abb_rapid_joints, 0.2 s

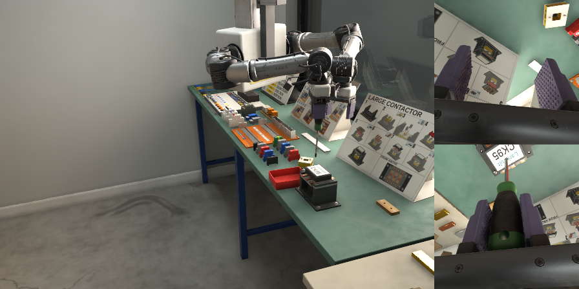R joints 96 41 -87 75 93 -98 -13, 626 -300 324, 0 0 -100, -74 68 0, 31. L joints 102 -3 -107 65 109 -77 -18, 573 -106 258, 1 -6 -100, -99 -13 0, 75. Torso joints 394. Base. Camera 1372 -1295 763, -73 55 -40, 63 78 -7
T_ROB_R: MoveAbsJ [96.2,40.8,-86.6,74.7,92.7,-98.4,-13.2], vmax, fine, tool0;
T_ROB_R: g_MoveTo 31.4;
T_ROB_L: MoveAbsJ [101.7,-3.4,-106.6,64.6,109.1,-76.7,-18.2], vmax, fine, tool0;
T_ROB_L: g_MoveTo 74.7;
Set_torso [394.0];
Set_base [0.0,0.0,0.0];

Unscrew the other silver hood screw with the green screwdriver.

T_ROB_R: MoveAbsJ [96.5,39.3,-86.9,71.6,92.6,-98.4,11.6], vmax, fine, tool0;
T_ROB_R: g_MoveTo 0.0;
T_ROB_L: MoveAbsJ [101.8,-3.4,-106.5,64.4,109.2,-76.9,-18.3], vmax, fine, tool0;
Set_torso [392.6];
Set_base [-0.1,0.0,0.0];
